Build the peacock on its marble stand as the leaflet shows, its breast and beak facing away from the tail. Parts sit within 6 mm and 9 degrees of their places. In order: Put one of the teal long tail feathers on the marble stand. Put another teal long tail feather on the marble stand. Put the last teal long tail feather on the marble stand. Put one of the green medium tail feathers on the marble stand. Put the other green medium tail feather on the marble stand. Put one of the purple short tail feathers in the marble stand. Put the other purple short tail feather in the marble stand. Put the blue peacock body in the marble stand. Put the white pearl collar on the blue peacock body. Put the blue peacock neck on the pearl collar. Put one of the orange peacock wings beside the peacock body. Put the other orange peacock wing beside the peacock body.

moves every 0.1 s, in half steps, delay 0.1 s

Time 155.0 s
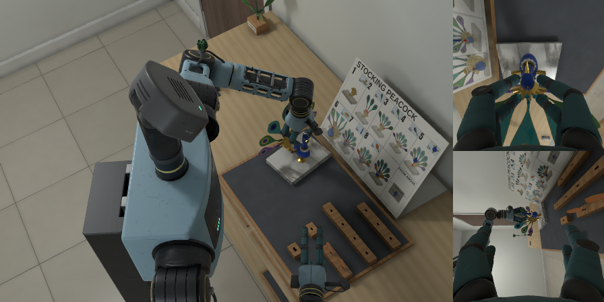C552 R507869449511520597504598479112t519434631i519566631m481566631r481434631e447832347 L502886558493599511421501439024t519520631i519480631m481480631r481520631e436801554

L496446501497500497500
L494432506489502493500
L492420502480504490500
L494416495471508486500
L498424482465510484500
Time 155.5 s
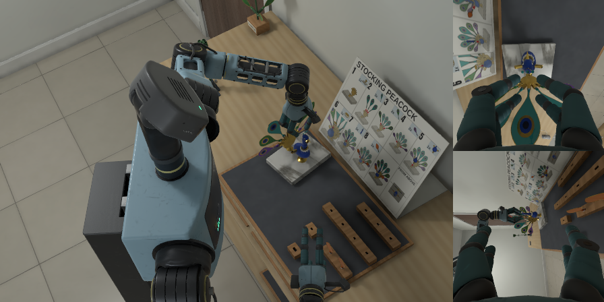C552 R507869449511520597504598479112t519434631i519566631m481566631r481434631e447832347 L502872558498600502419499441024t519520631i519480631m481480631r481520631e429796555

L505438469460512481500
L512456450459514482500
L519472433456516480500
L524490415458516480500
L527504399457514478500e498530482
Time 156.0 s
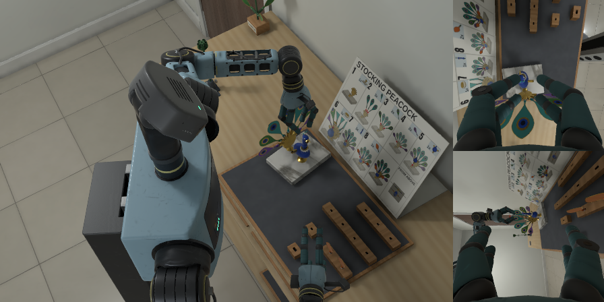C552 R507869449511520597504598479112t519434631i519566631m481566631r481434631e447832347 L505864547510596473414494450024t519520631i519480631m481480631r481520631e424800552

L529520386459510477500
L530530375461506475500
L529540371464502473500
L526544368466498473500
L524550369467494475500
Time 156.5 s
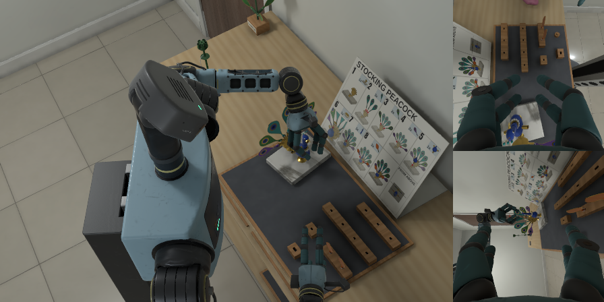C552 R507869449512520597504598479112t519434631i519566631m481566631r481434631e447831347 L511870522523582448411496455024t519520631i519480631m481480631r481520631e423810545

L519552368468492477500
L516556369468490477500
L511558369466490477500
L509562369468492477500
L506566372468494479500
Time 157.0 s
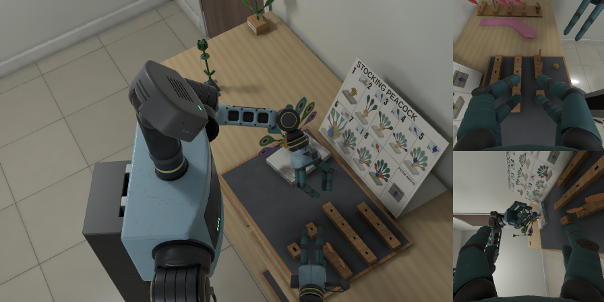C552 R507869449512520597504598479112t519434631i519566631m481566631r481434631e447831347 L514881495538563432413499451024t519520631i519480631m481480631r481520631e421822530

L506572381476498483500
L509576390481500487500
L513574408
L517570428
L517558448
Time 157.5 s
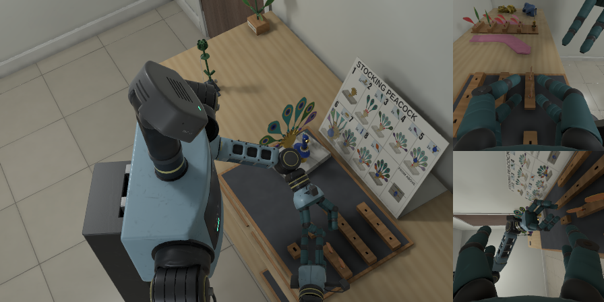C552 R507869449512520597504598479112t519434631i519566631m481566631r481434631e447831347 L517896474543550425413500450024t519520631i519480631m481480631r481520631e426832515

L514544464
L509526481
L503512491
hold
hold
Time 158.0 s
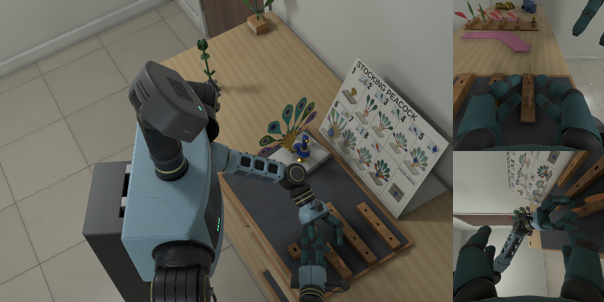C552 R507869449511520597504598479112t519434631i519566631m481566631r481434631e447831347 L519902469543550425413500450024t519520631i519480631m481480631r481520631e431834511

hold
hold
hold
L498500501
L497500503
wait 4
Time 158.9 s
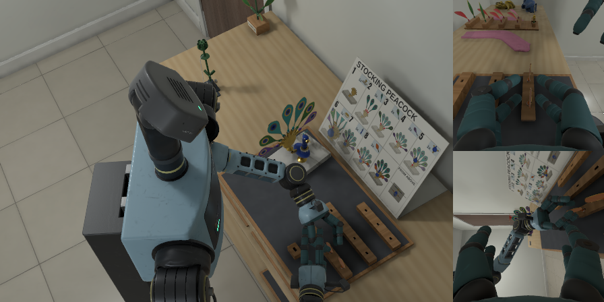C552 R507869449511520597504598479112t519434631i519566631m481566631r481434631e447831347 L519902470543550425413500450024t519520631i519480631m481480631r481520631e430834511

L499500498t500495500i500504500m500505500r500496500
L499500496500498500500
Lt500495500i500504500m500505500r500496500
Lt500495500i500504500m500505500r500496500
Lt500495500i500504500m500505500r500496500
Lt500495500i500504500m500505500r500496500
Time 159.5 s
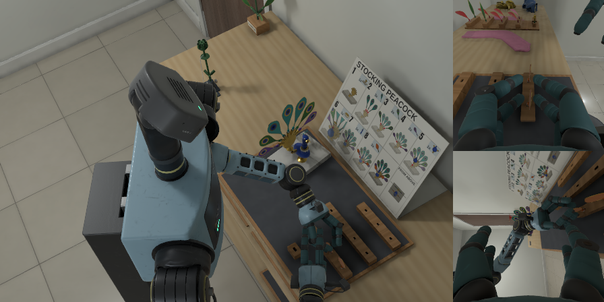C552 R507869449511520597504598479112t519434631i519566631m481566631r481434631e447831347 L519902469544550425414500449011t519513631i519485631m481487631r481515631e430834511

Lt500495500i500504500m500505500r500496500
Lt500495500i500504500m500505500r500496500
Lt500495500i500504500m500505500r500496500
Lt500496500i500504500m500505500r500496500
Li500504500r500496500
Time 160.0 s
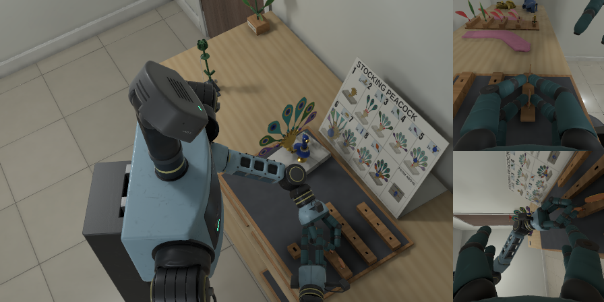C552 R507869449511520597504598479112t519434631i519566631m481566631r481434631e447831347 L519902469544550425414500449000t519506631i519490631m481493631r481509631e430834511

Li500505500m500501500r500501500
Li500503500m500502500r500499500
Lt500495498i500505498m500507497r500494498
Lt500495498r500494498
L500492500r500494498
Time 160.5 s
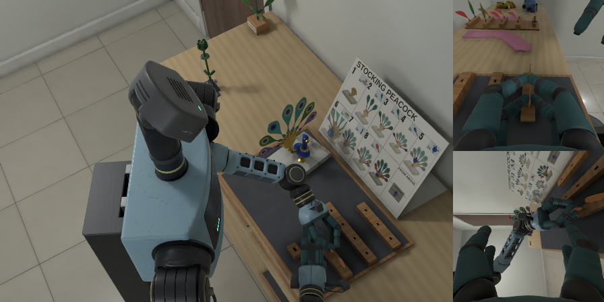C552 R507869449511520597504598479112t519434631i519566631m481566631r481434631e447831347 L519902469544550425414500449000t519505631i519492631m481495632r481509631e430834511

L499480498
L497468499
L497458499
L499456509500498500500
L502460520501494504500
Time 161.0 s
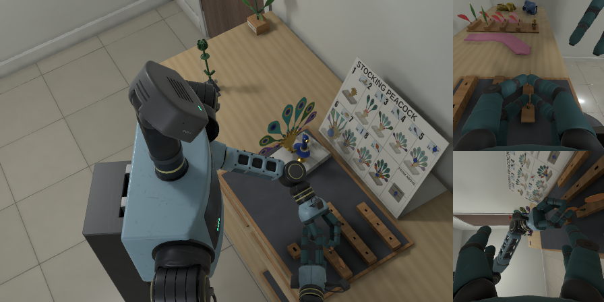C552 R507869449511520597504598479112t519434631i519566631m481566631r481434631e447831347 L519896470544550426414500449000t519504631i519492631m481495631r481509631e428833513

L506466538500488508500
L509470554502482512500t500497498
L511472570503476518500
L513470582505472522500r500494498
L515470588504468526500i500504498
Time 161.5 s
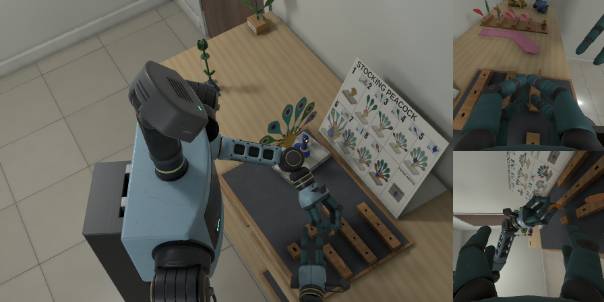C552 R507869449511520597504598479112t519434631i519566631m481566631r481434631e447831347 L522890481548557433422493438000t519504631i519492631m481495631r481509631e425830519

L515472588505466528500
L517474589505464530500
L516476591505462530500
L517478593505462530500
L517478595505462530500t500498499
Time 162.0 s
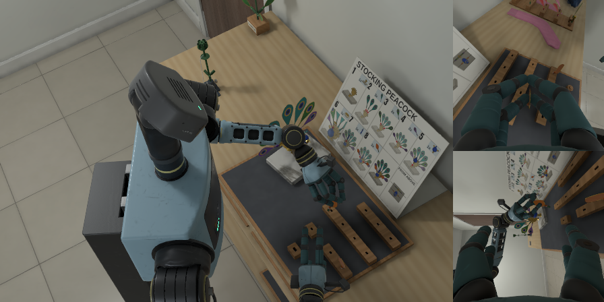C552 R507869449511520597504598479112t519434631i519566631m481566631r481434631e447831347 L526885501550569448443481420000t519504631i519492631m481495631r481509631e425826526

L518480597505464530500
L517480600503462530500
L517482602505462530500i500503498
L515484602505462530500
L515484600506462527500
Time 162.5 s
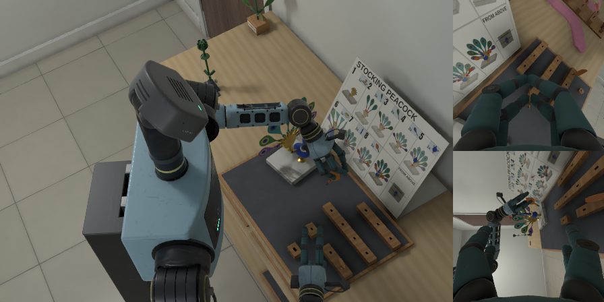C552 R507869449512520597504598479112t519434631i519566631m481566631r481434631e447831347 L530882522545581463471474408000t519505631i519492631m481495631r481509631e430824532

L513488601506462527500
L510490599506462527500
L510492598506462527500
L507494594509462529500
L505496591509462529500
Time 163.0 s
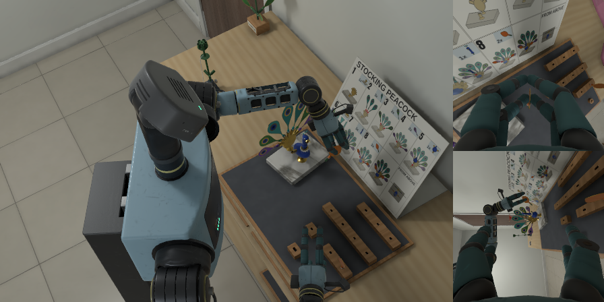C552 R507869449512520597504598479112t519434631i519566631m481566631r481434631e447831347 L532880543536591477502475403000t519505631i519491630m481495631r481509631e439821538

L502500587511462528500
L501502584510462526500
L497506576511462528500
L492508569511462528500
L489510564511462528500
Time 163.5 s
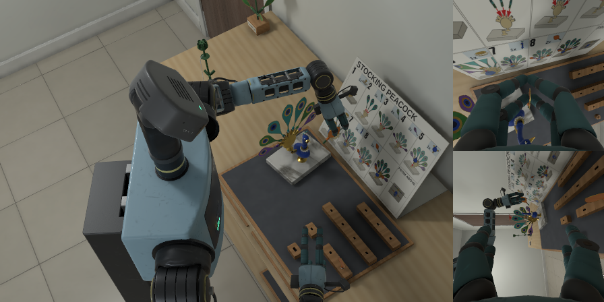C552 R507869449512520597504598479112t519434631i519566631m481566631r481434631e447831347 L533882561521597492533485407000t519505631i519491630m481495631r481509631e449818541

L487514559511462528500
L483516552511464528500
L480518544510466526500
L476520537509470522500
L473522527507474521500
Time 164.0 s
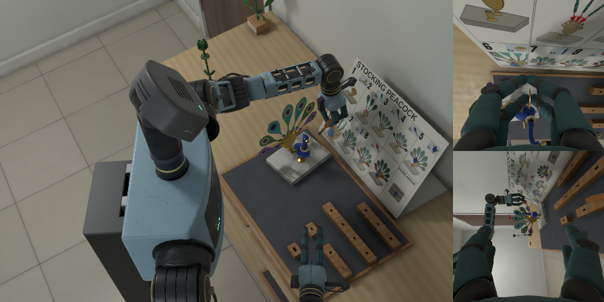C552 R507869449512520597504598479112t519434631i519566631m481566631r481434631e447831347 L529886572502600501557500418000t519505631i519491630m481495631r481509631e459816541

L472522517505480515500
L473522506504484511500
L479516500
L487508498
hold
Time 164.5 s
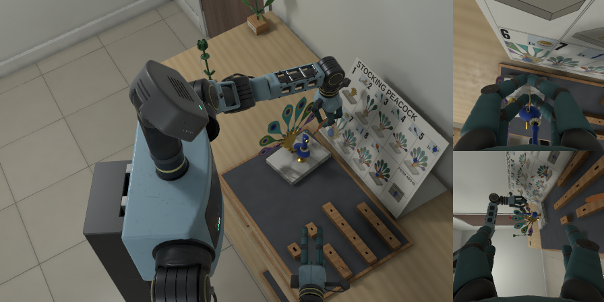C552 R507869449511520597504598479112t519434631i519566631m481566631r481434631e447831347 L525890575494600503565506424000t519505631i519491630m481495631r481509631e461816540

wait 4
L497496497
L496496495
hold
hold
hold
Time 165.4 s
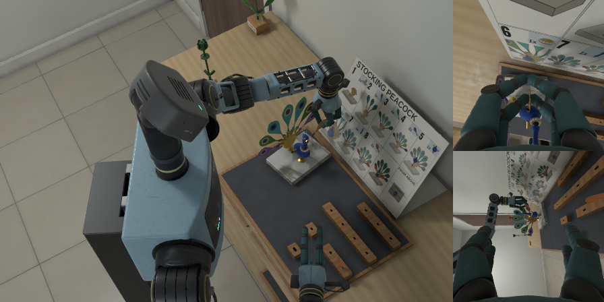C552 R507869449511520597504598479112t519434631i519566631m481566631r481434631e447831347 L524890575494600504565506424000t519505631i519491630m481495631r481509631e460816540

L494500495501496502500
L492502494501494504500
L489504491
L489504491
L489504491
L489504493
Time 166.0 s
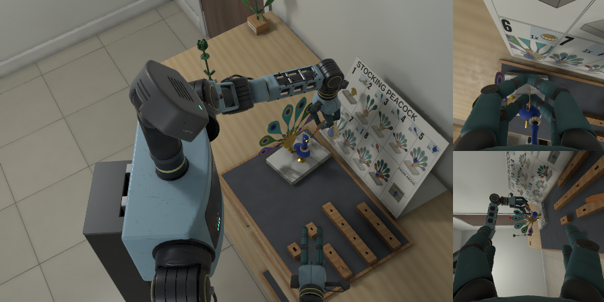C552 R507869449511520597504598479112t519434631i519566631m481566631r481434631e447831347 L523891574492600504567508426000t519505631i519491630m481495631r481509631e459817540

L491502492
L491502492
L489504491
L486506490
L486506490
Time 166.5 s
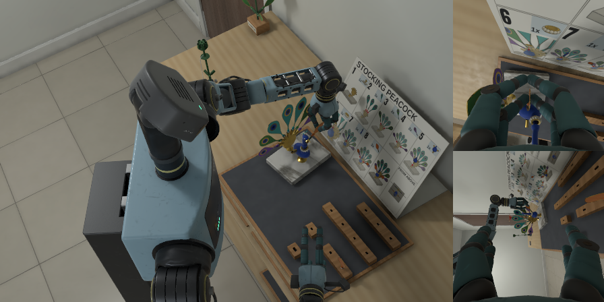C552 R507869449511520597504598479112t519434631i519566631m481566631r481434631e447831347 L521892572492600504567508426000t519505631i519491630m481495631r481509631e457818540

L486506490
L489504491
L491502492
hold
hold
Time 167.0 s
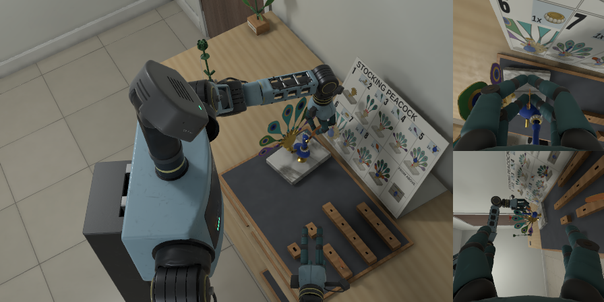C552 R507869449511520597504598479112t519434631i519566631m481566631r481434631e447831347 L519893571493600504567508426000t519505631i519491630m481495631r481509631e455818539

hold
Lt500498499
Lt500503500i500499500m500501499r500498499
Lt500511500i500492500m500492499r500506499
Lt500516501i500487501m500486500r500510500
Lm500486500r500511500
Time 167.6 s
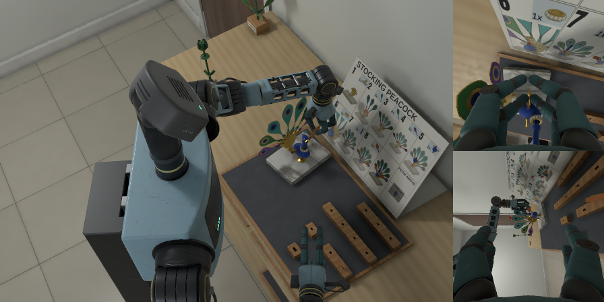C552 R507869449511520597504598479112t519434631i519566631m481566631r481434631e447831347 L519893571492600504567508426011t519513631i519486631m481490631r481512631e455818539

Lt500508500m500490500
Li500497500r500504500
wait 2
Lt500499500i500501500
L499494496
L499482496
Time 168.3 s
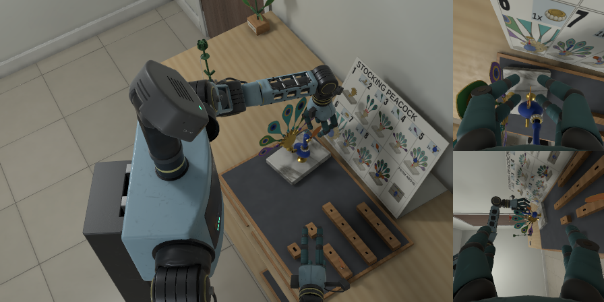C552 R507869449511520597504598479112t519434631i519566631m481566631r481434631e447831347 L519893571492600504567508426025t519521631i519479631m481480631r481520631e455818539

L501464496499500498500
L508446487499504496500e485488517
L517432476497508490500
L525432459497518482500
L527438447495526477500
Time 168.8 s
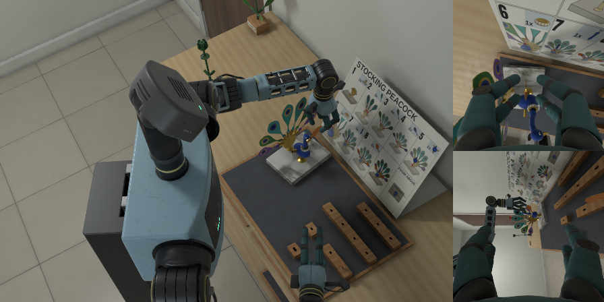C552 R507869449511520597504598479112t519434631i519566631m481566631r481434631e447832347 L522883567497600503564504423024t519520631i519480631m481480631r481520631e451817542

L528450441495532470500
L523460438494534468500
L518468438494534468500
L514474439492534467500
L512478438494534466500
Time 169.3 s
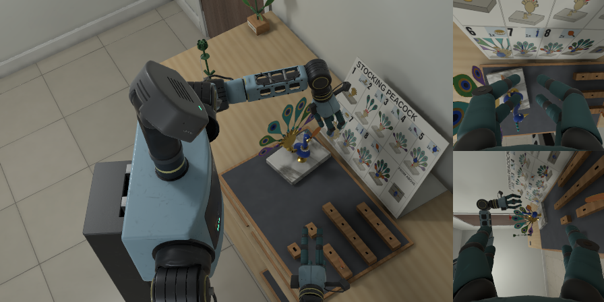C552 R507869449511520597504598479112t519434631i519566631m481566631r481434631e447832347 L527875555519598497543489410024t519520631i519480631m481480631r481520631e441818542

L509482436494536466500
L508484432494536466500
L507488429494536466500
L504490425494534466500
L501494422494534466500
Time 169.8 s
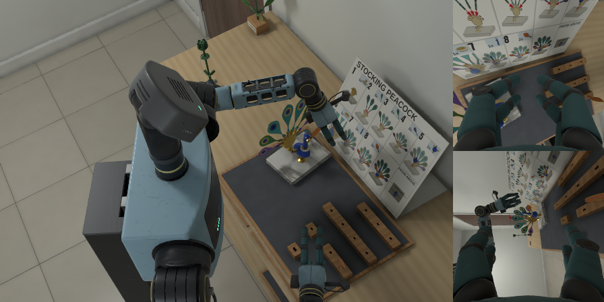C552 R507869449511520597504598479112t519434631i519566631m481566631r481434631e447832347 L530872541540591485515478404024t519520631i519480631m481480631r481520631e432820538

L500496418494534466500
L499500416494536466500
L496502413494536466500
L495504411493534464500e465506475
L490510409493534464500
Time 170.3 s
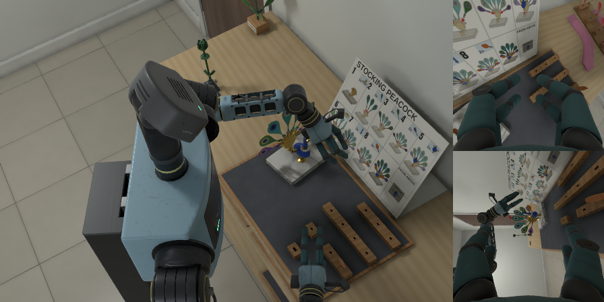C552 R507869449511520597504598479112t519434631i519566631m481566631r481434631e447832347 L530872523554578469484474405024t519520631i519480631m481480631r481520631e424823532

L490512407493534464500
L488516407492534467500
L487520406492534467500
L485524406492534467500
L485526406491536465500
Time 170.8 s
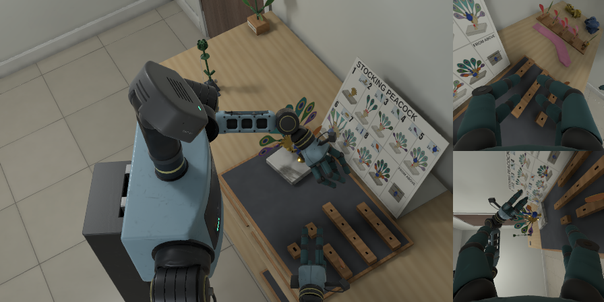C552 R507869449511520597504598479112t519434631i519566631m481566631r481434631e447832347 L528875503562562451456476414024t519520631i519480631m481480631r481520631e419824527

L484530411492536467500
L485532412492536467500
L486534414492536467500
L486538416492536467500
L486544414494536466500
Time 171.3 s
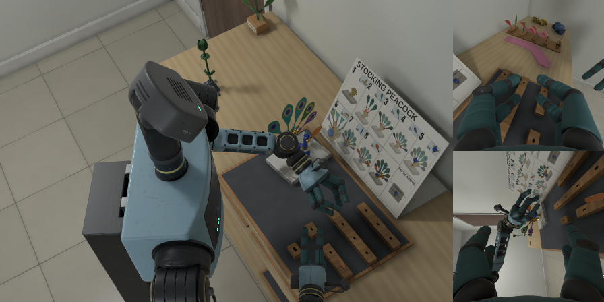C552 R507869449512520597504598479112t519434631i519566631m481566631r481434631e447832347 L525882485559543432431484430024t519520631i519480631m481480631r481520631e421829518

L487552412494534466500
L490560409494532468500
L496568407495530470500
L503568415495522478500
L511562427498514486500
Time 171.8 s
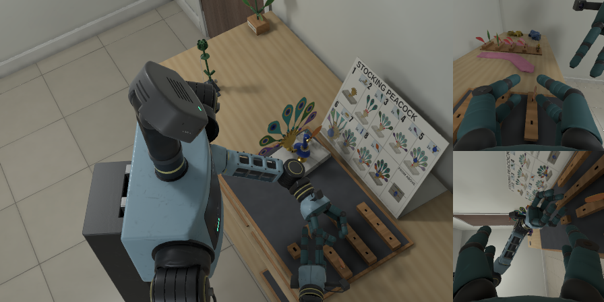C552 R507869449512520597504598479112t519434631i519566631m481566631r481434631e447832347 L523894466550527418415498447024t519520631i519480631m481480631r481520631e433836507

L514550445
L515538460
L509522476
hold
hold
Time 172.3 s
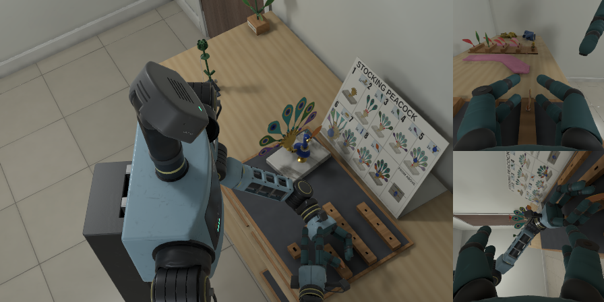C552 R507869449512520597504598479112t519434631i519566631m481566631r481434631e447832347 L526902458549525416413500450024t519520631i519480631m481480631r481520631e441837501

hold
L498500501
hold
Lt500495500i500505500m500505500r500495500
L499502503
L499502504502500499500i500505500m500505500r500495500
L499502503t500495500i500505500m500505500r500495500
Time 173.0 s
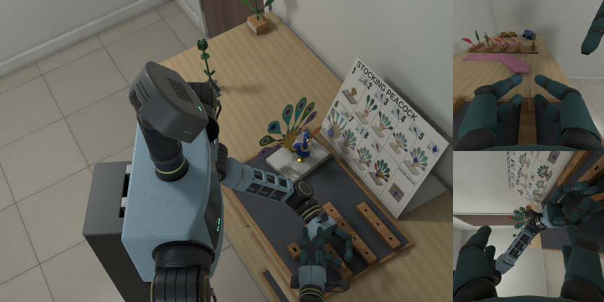C552 R507869449511520597504598479112t519434631i519566631m481566631r481434631e447832347 L526902458548526416413500450016t519516631i519484631m481484631r481516631e442837501

Lt500495500i500505500m500505500r500495500
Li500505500m500505500r500495500
Lt500495500i500505500m500505500r500495500
Lt500495500i500505500m500505500r500495500
Lt500495500i500505500m500505500r500495500
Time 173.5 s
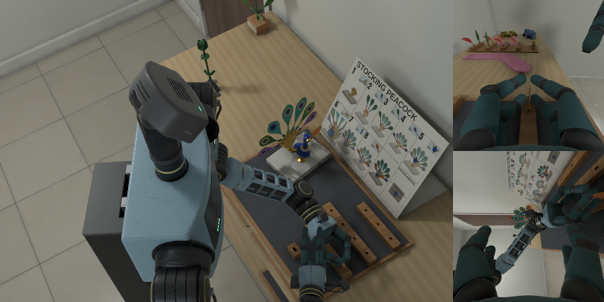C552 R507869449511520597504598479112t519434631i519566631m481566631r481434631e447832347 L526902458549526417413501450002t519509631i519491631m481490631r481509631e442837501

Lt500495500i500505500m500505500r500495500
Lt500499500i500503499m500503499r500497499
Lt500496497i500508496m500507496r500492496
Lt500498498i500505497m500504497r500495497
Li500504498m500504498
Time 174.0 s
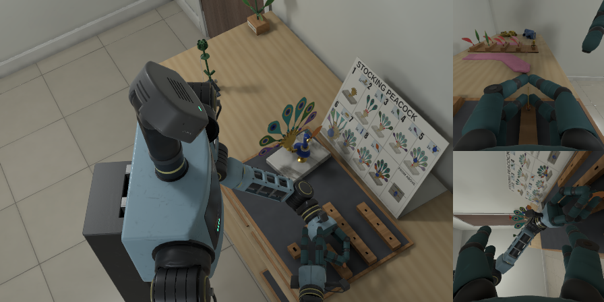C552 R507869449511520597504598479112t519434631i519566631m481566631r481434631e447832347 L526902458549526417414500450000t519506630i519494631m481493631r481506631e442837501

hold
Lr500496498
L498500501
L499500503
hold
hold
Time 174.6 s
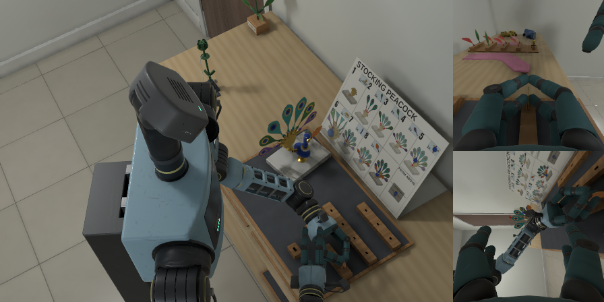C552 R507869449511520597504598479112t519434631i519566631m481566631r481434631e447832347 L526902458549526417413501450000t519507630i519494631m481492631r481507631e442837501

hold
L498490501
L498478501
L497464499
L498454501t500499499i500503498
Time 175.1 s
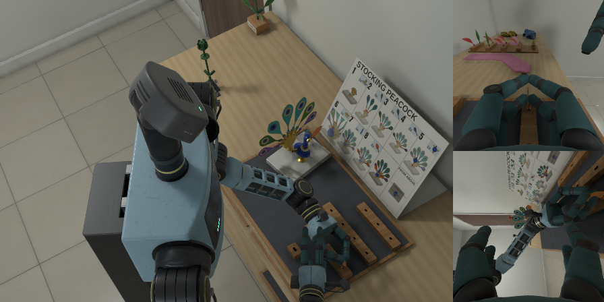C552 R507869449511520597504598479112t519434631i519566631m481566631r481434631e447832347 L526901459548526417413500450000t519507630i519494631m481492631r481507631e440837502

L492456509502504499500
L485462519506508500500
L475470533512514498500
L468474544516520497500
L462474554520526496500
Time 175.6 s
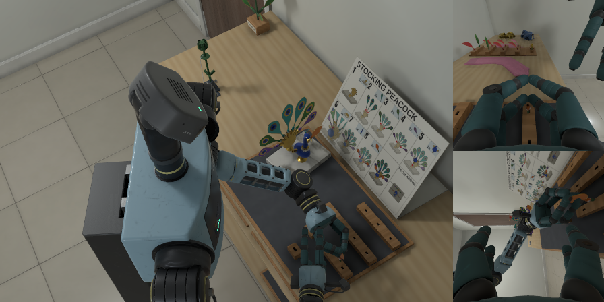C552 R507869449511520597504598479112t519434631i519566631m481566631r481434631e447832347 L523893462544530416411503454000t519507630i519494630m481492631r481507631e433835509

L460476559524530497500t500498500
L459476563528534495500
L458478566530534495500
L458480568532536494500
L459482570532536494500t500498499
